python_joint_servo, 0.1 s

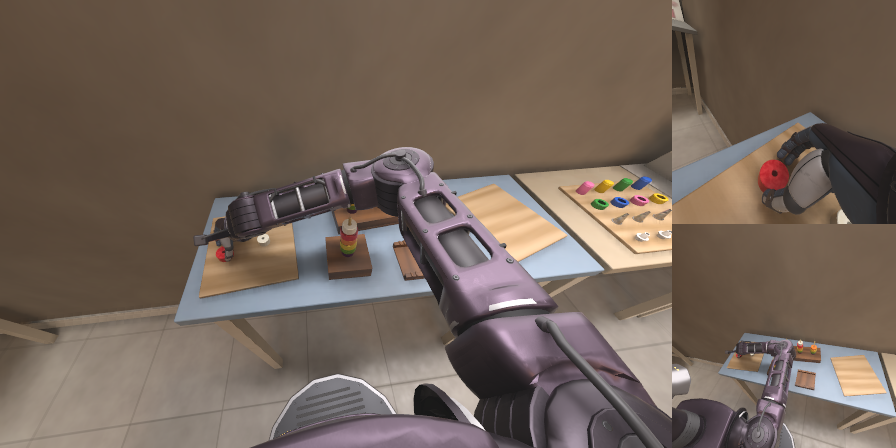R joints 88 8 -104 95 51 -47 93, 481 183 895, -14 35 -93, 93 36 0, 39, tips 13 14 105, 20 65 106, 5 65 105, -8 33 56, -18 32 50. Torso joints 627. Base. Camera 127 -17 1344, 64 -13 -76, -20 -98 0
arm.servo_j([1.538, 0.134, -1.816, 1.655, 0.885, -0.827, 1.616])
arm.gripper.move(0.039)
arm.move_thumb(0.013, 0.014, 0.105)
arm.move_index(0.020, 0.065, 0.106)
arm.move_middle(0.005, 0.065, 0.105)
arm.move_ring(-0.008, 0.033, 0.056)
arm.move_little(-0.018, 0.032, 0.050)
torso.move(0.627)
base.move(0.000, 0.000, 0.000)

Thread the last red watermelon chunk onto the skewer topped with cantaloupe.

arm.servo_j([1.518, 0.123, -1.819, 1.644, 0.861, -0.826, 1.626])
arm.move_thumb(0.013, 0.013, 0.105)
